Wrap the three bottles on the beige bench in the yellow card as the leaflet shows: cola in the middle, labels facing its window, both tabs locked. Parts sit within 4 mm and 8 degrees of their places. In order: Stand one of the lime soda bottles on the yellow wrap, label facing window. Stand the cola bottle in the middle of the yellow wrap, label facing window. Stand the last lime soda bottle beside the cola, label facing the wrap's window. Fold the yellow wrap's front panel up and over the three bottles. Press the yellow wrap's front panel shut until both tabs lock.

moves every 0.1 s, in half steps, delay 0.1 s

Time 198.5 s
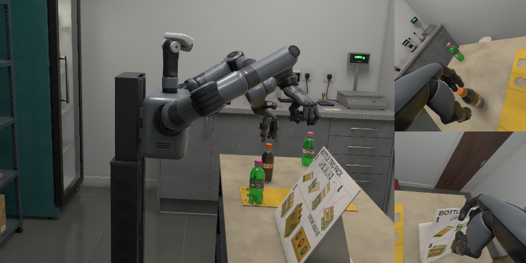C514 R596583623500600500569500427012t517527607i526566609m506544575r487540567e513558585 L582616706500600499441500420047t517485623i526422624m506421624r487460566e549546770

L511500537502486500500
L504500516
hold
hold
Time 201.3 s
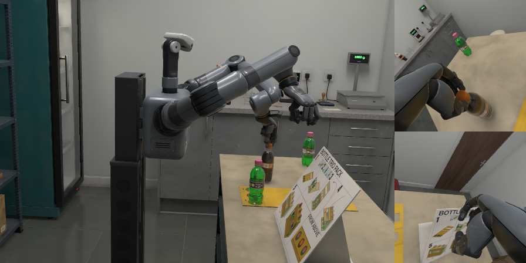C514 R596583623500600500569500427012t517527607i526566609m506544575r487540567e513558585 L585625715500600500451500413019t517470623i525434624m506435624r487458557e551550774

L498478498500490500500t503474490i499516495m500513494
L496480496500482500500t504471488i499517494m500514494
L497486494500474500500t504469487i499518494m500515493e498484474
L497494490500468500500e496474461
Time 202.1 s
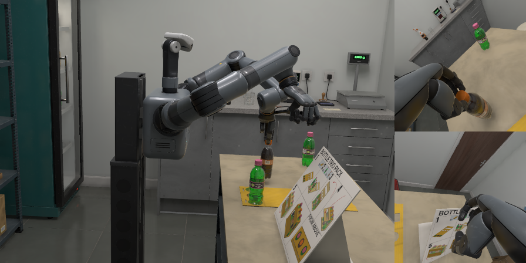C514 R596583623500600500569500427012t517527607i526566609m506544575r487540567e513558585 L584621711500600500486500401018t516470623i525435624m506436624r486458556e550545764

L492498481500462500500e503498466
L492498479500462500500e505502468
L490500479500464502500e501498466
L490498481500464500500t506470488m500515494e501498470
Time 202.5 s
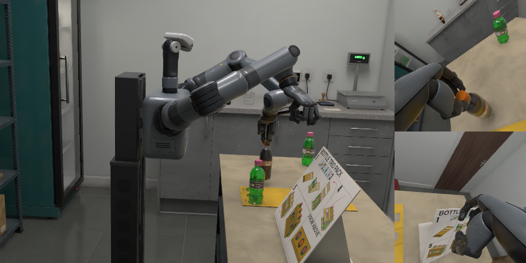C514 R596583623500600500569500427012t517527607i526566609m506544575r487540567e513558585 L582621707500600500515500401018t516470623i525435624m506436624r486458556e551544757

L492496481500462500500e504506478
L492498481500462500500
L492500481500462500500
L492498479500462500500
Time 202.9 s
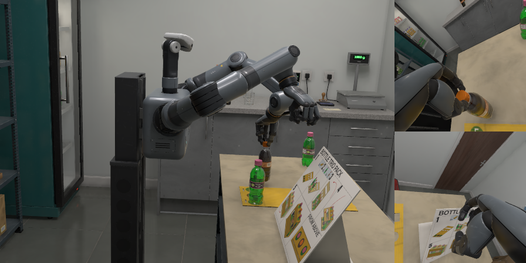C514 R596583623500600500569500427012t517527607i526566609m506544575r487540567e513558585 L580621703500600501542501409018t517471623i525435624m506436624r486458556e551545751

L492498479500462500500t504471488i499517494m500513494
L492498481498462500500
L490498481498462500500
L490498481500462502500
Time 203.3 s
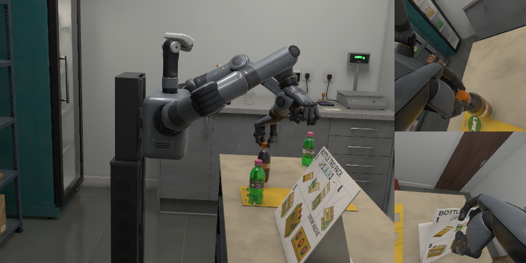C514 R596583623500600500569500427012t517527607i526566609m506544575r487540567e513558585 L579621699500600500566500425018t517471623i525435624m506436624r486458556e553548749

L490498479500462502500
L492498479500462500500
L492498479500464500500e502502500
L492498481498462500500e500498504
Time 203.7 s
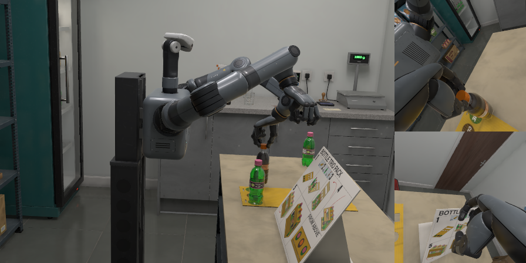C514 R596583623500600500569500427012t517527607i526566609m506544575r487540567e513558585 L577621694500600501585501447018t517471623i525435624m506436624r486458556e555551749

L492496481498462500500
L492498481500462500500
L492498481500462500500
L492498481500462500500e504508518
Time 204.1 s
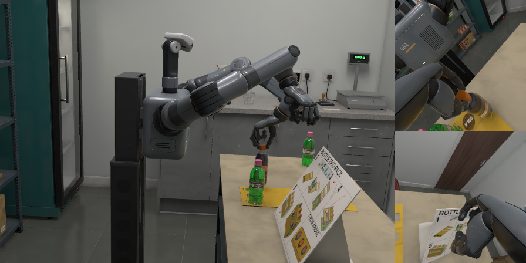C514 R596583623500600500569500427012t517527607i526566609m506544575r487540567e513558585 L575621690500600501596500473018t517471623i525435624m506436624r486458556e555551749

L490498479498462500500
L490498479498462500500
L490496481500462500500
L490498481500462502500
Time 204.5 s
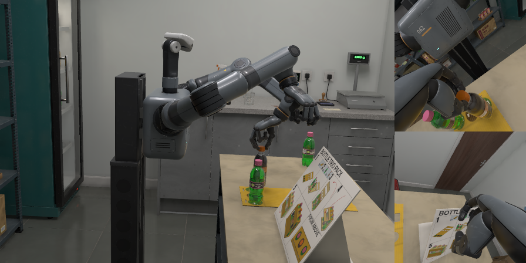C514 R596583623500600500569500427012t517527607i526566609m506544575r487540567e513558585 L573621685500600500600500501018t517471623i525435624m506436624r486458556e555552753

L492498481498462500500
L492498481498462500500
L492496479500462500500
L492496479500462500500
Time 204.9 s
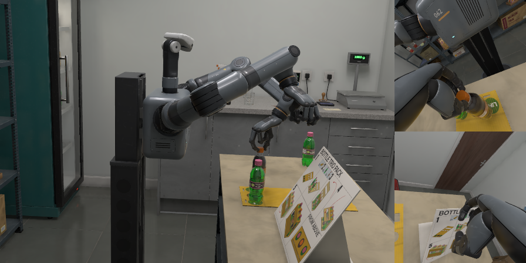C514 R596583623500600500569500427012t517527607i526566609m506544575r487540567e513558585 L571621681500600500595500530018t517471623i525435624m506436624r486458556e555551757

L490498481500464500500
L490498481498464500500e490486517
L492498481498462500500t503472489e489484515
L492496481500462500500
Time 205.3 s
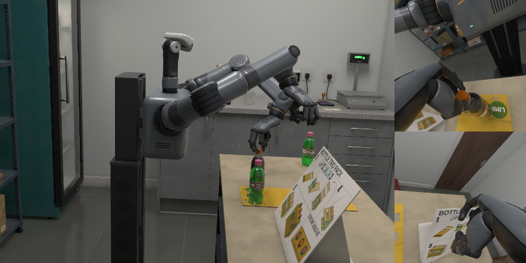C514 R596583623500600500569500427012t517527607i526566609m506544575r487540567e513558585 L569621676500600500584500555018t517471623i525435624m506436624r486458556e553549760

L492498481500462500500
L492498483498462500500
L493498485498462500500
L493500489500462500500
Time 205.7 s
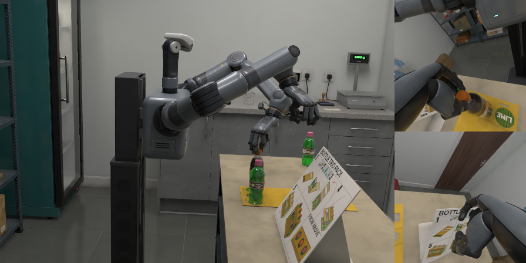C514 R596583623500600500569500427012t517527607i526566609m506544575r487540567e513558585 L568621673500600500564500577018t516471623i525435624m506436624r486458556e551546763

L495502491500462500500
L495502493500468500500
L497502494498474500500
L498504496498482500500
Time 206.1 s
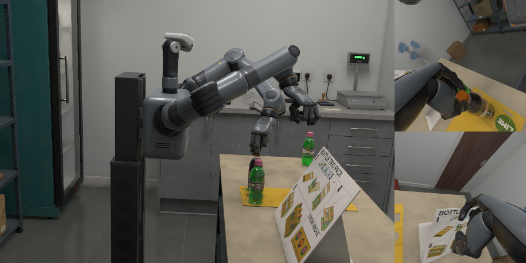C514 R596583623500600500569500427012t517527607i526566609m506544575r487540567e513558585 L567622671500600500542500591018t516471623i525435624m506436624r486458556e548543766

L500504500500490500500
L500500500
L500498500500498500500
hold
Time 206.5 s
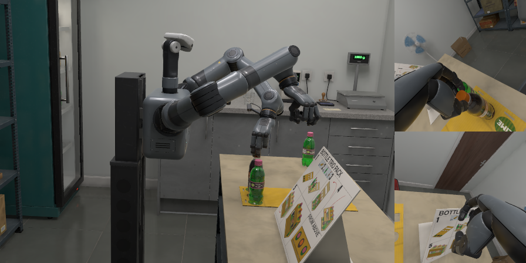C514 R596583623500600500569500427012t517527607i526566609m506544575r487540567e513558585 L567623670500600500536500593018t516471623i525435624m506436624r486458556e547542767

hold
L498500500
L498500498500498500500
L498502498
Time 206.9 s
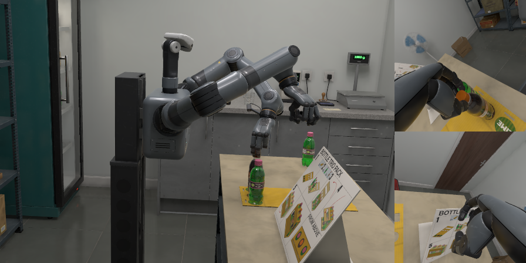C514 R596583623500600500569500427012t517527607i526566609m506544575r487540567e513558585 L567623670500600500535500594018t516471623i525435624m506436624r486458556e547542767

L498502500500498500500
L498504500
L498506498500498500500
L498506498
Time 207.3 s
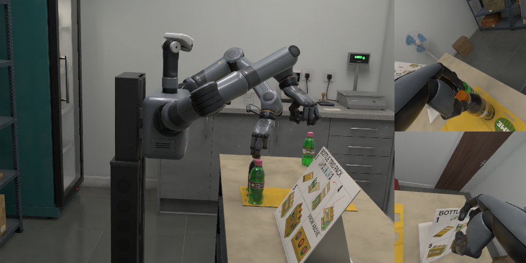C514 R596583623500600500569500427012t517527607i526566609m506544575r487540567e513558585 L567624670500600500534500594018t516471623i525435624m506436624r486458556e548542767

L500506500
L500504502
L500504502t503478493i499513496m500510496
L498502500t501493498i500504499m500504499
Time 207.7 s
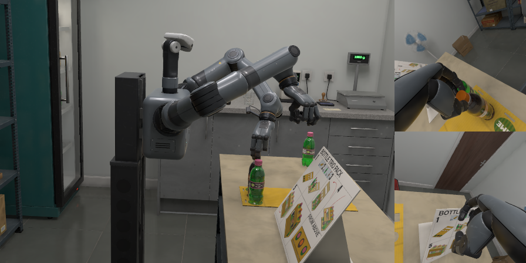C514 R596583623500600500569500427012t517527607i526566609m506544575r487540567e513558585 L567625670500600500533500594018t516471623i525435624m506436624r486458556e548543766

Lt500501500i500499500m500499500
Lt500501500
Lt500501500i500498500m500498500
Lt500501500i500498500m500498500
Lt500505500i501494500m500494500r500501502
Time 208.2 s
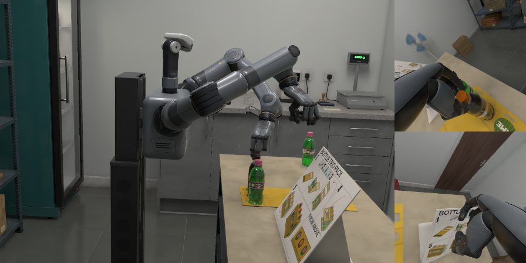C514 R596583623500600500569500427012t517527607i526566609m506544575r487540567e513558585 L566626670500600500533500594024t516474623i525433624m506434624r486458556e548543766

Lt500508500i501493500m500493500r500501505
Lt501506500i500496500r500501505
Lt501503500r500501506
Lr500501505
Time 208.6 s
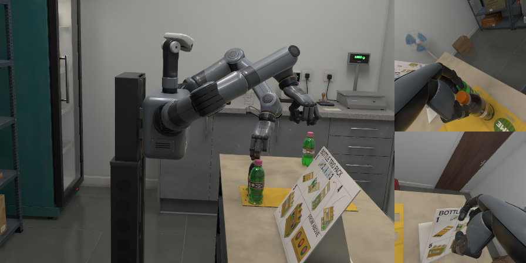C514 R596583623500600500569500427012t517527607i526566609m506544575r487540567e513558585 L566626670500600500534500594037t517480623i526426625m506427624r487459561e548543766

Lr500501504
hold
Lr500500501
Lr500500501
L500498500t500503500i500496500m500496500
L500488500t500504500i500495500m500495500
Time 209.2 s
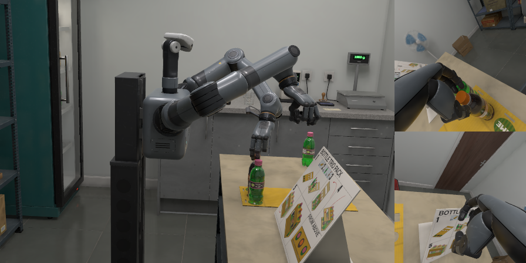C514 R596583623500600500569500427012t517527607i526566609m506544575r487540567e513558585 L566626670500600500534500594038t517481623i526426624m506426624r487460566e548543766

L500478502
L500468502
L500460502
L507466509500498498500
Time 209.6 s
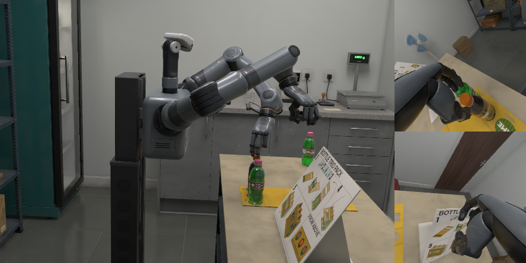C514 R596583623500600500569500427012t517527607i526566609m506544575r487540567e513558585 L566620670500600500533500594046t517484623i526422625m506422624r487460567e547541767

L514476519500494500500
L523486534500490500500
L534492547500486500500
L546496563500484500500
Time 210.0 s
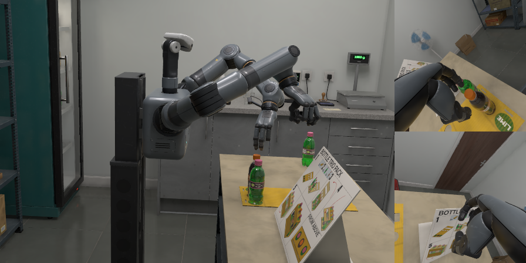C514 R596583623500600500569500427012t517527607i526566609m506544575r487540567e513558585 L570616675500600500528500596046t517485623i526422625m506422624r487460567e544539771

L553496573500480500500e480500542
L559498580500478500500e478500544
L559500582500478500500e483512549
L560500584502478500500e489524553
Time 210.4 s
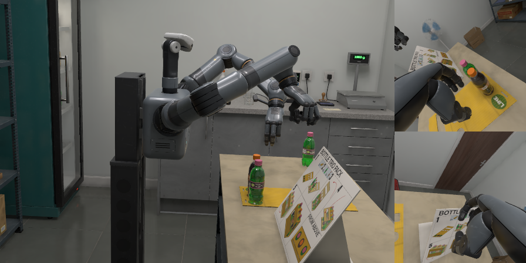C514 R596583623500600500569500427012t517527607i526566609m506544575r487540567e513558585 L582615691500600499513501599046t517485623i526422625m506422624r487460567e540539781

L562502586502478500500e491532553
L562500584500478500500e491534549
L560500584500476500500e490532543
L560500584502476500500
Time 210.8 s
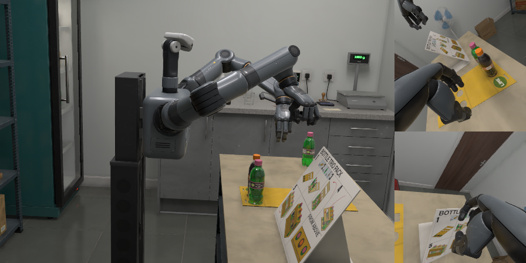C514 R596583623500600500569500427012t517527607i526566609m506544575r487540567e513558585 L596615709500600499497501600046t517485623i526422625m506422624r487460567e538546792

L561500582502478500500e491524527
L561500582502478500500e494526526
L562500584500476498500e494520520
L562500584500478498500
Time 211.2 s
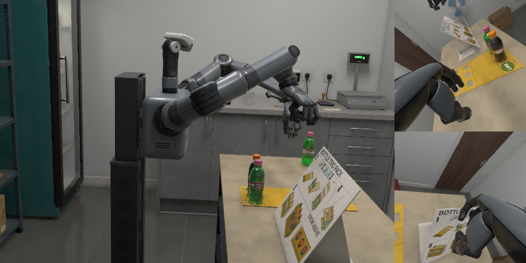C514 R596583623500600500569500427012t517527607i526566609m506544575r487540567e513558585 L609615727500600500479500598046t517485623i526422625m506422624r487460567e536551799

L560500584500478500500
L558500584502478500500
L561500582502476500500e507522507
L561500582500476500500
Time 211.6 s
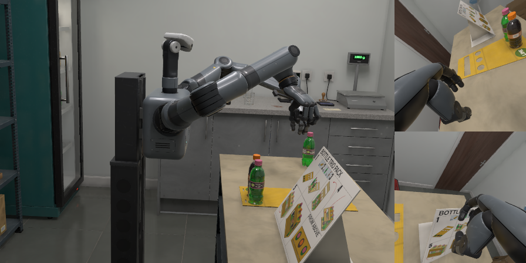C514 R596583623500600500569500427012t517527607i526566609m506544575r487540567e513558585 L623615745500600500463500593046t517485623i526422625m506422624r487460567e536555801

L562500584500478498500
L560500584502478498500
L561500582502476500500
L555500575500478500500
